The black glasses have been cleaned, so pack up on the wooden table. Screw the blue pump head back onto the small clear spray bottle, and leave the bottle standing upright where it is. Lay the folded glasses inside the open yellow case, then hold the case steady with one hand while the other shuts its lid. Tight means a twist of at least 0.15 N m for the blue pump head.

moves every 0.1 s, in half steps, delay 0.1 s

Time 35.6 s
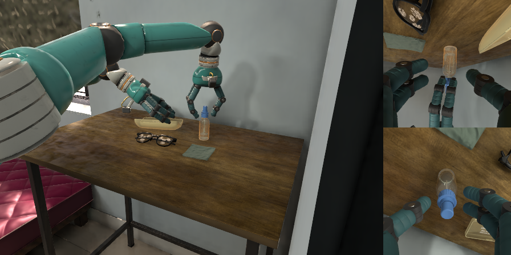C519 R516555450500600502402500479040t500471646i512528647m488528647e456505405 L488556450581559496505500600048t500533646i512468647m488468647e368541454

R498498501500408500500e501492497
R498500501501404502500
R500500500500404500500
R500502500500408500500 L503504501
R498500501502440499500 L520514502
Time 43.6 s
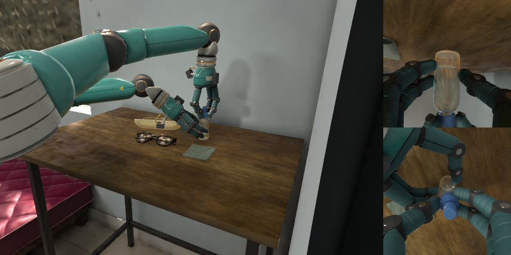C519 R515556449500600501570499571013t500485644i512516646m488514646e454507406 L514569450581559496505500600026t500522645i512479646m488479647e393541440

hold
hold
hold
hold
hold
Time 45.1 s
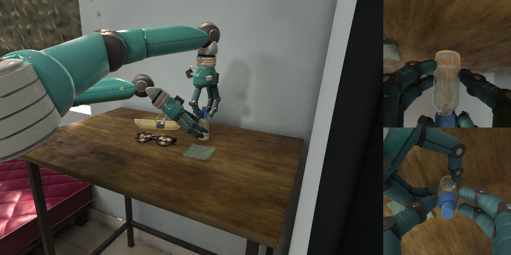C519 R515556449500600501570499571031t500475645i512523647m488523646e454507406 L514569450581559496505500600026t500522645i512479646m488479647e393541440

Rm500501500
hold
Rt500500501
hold
R500500500500482500500
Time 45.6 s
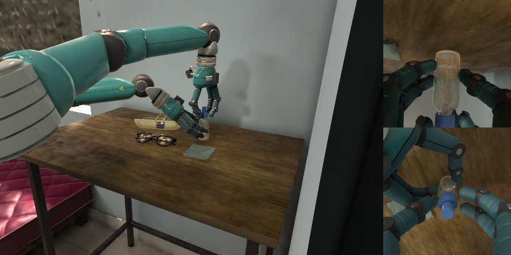C519 R515556449500600501570499571031t500475645i512523647m488524646e454507406 L514569450581559496505500600026t500522645i512479646m488479647e393541440

R500500500500442500500
R500500500500410500500
R500500500500398500500
R500500500500398500500 Lt500489497m500510496
R500500500500398500500
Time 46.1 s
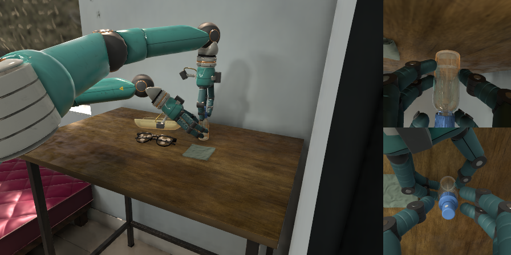C519 R515556449500600500500500600031t500475646i512523647m488524646e455507406 L514569450581559496505500600026t500522645i512479646m488479647e393541440

R500500500500398500500
R500500500502398499500
R500500500502398499500
R500500500499398498500e500492500
R500500500499398498500
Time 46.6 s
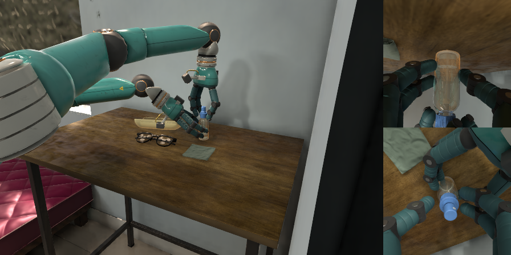C519 R515556449500600500419500558031t500475646i512523647m488524646e455506406 L514569450581559496505500600026t500522645i512480646m488479646e393541440

R500500500500398500500
R500500500500398500500
R501500502500398500500
R500500500500398500500
R502500499500398500500
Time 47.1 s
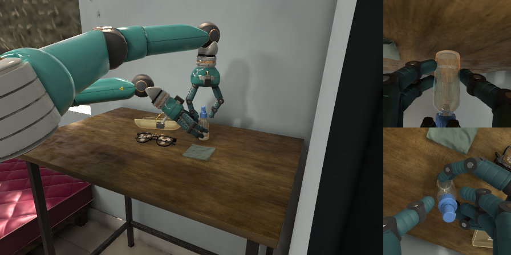C519 R515556449500600499403500475031t500475646i512523647m488524646e455505405 L514569450581559496505500600026t500522645i512480646m488479646e393541439

R500500500502400499500
R500500500502398499500e496488498
R500500500500396500500
R500500500500398500500
R500500500500398500500
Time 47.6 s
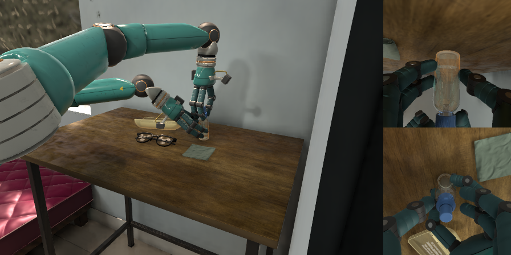C519 R515556449500600500465500406031t500475646i512523647m488524646e455503405 L514569450581559496505500600026t500523645i512480646m488479646e393542440

R500500500500398500500
R500500500502398499500
R500500500502398499500
R498500501500398500500
R500500500500398500500
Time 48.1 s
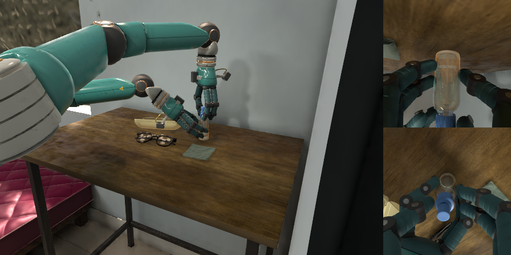C519 R515556449500600500557500418031t500475646i512523647m488524646e455502405 L514569450581559496505500600026t500523645i512480646m488479646e393542440

R502500499500398500500
R500500500500398500500
R500500500502416499500e499488498
R500500500502458499500
hold
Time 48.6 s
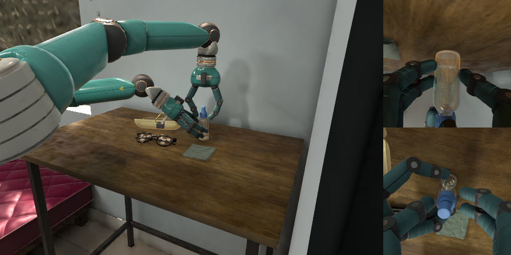C519 R515556449500600501599500488031t500475646i512523647m488524646e455500404 L514569450581559496505500600026t500523645i512480646m488479646e393541440

hold
R501502502500500500500
hold
R500500500
hold
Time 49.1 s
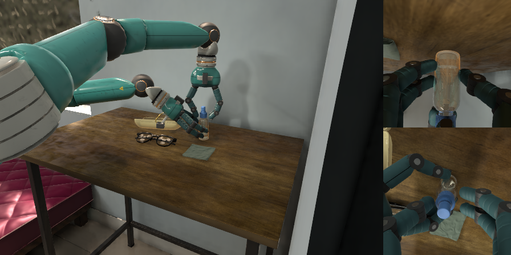C519 R515556449500600501599500489031t500475646i512523647m488524646e455500404 L514569450581559496505500600026t500523645i512480646m488479646e393541440

hold
hold
R499500503t500503500i500498500m500498500
R498500504t500511500i500489500m500490500
Rt500505499i500497500m500498500
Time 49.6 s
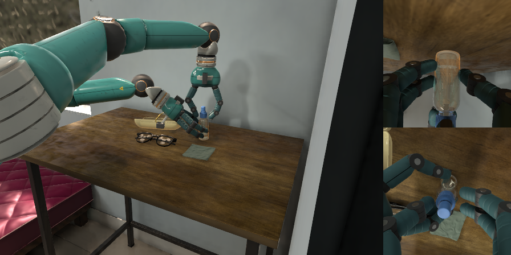C519 R515556449500600501599500489026t500478646i512521647m488522646e455500404 L514569450581559496505500600026t500523645i512480646m488479646e393541440

Rt500514495i500489497m500490497
Rt500522489i500484493m500484493
Rt500528485i500478490m500478491
Rt500525486i500478490m500481492
R500498500500506500500t500520490i500481492m500485495
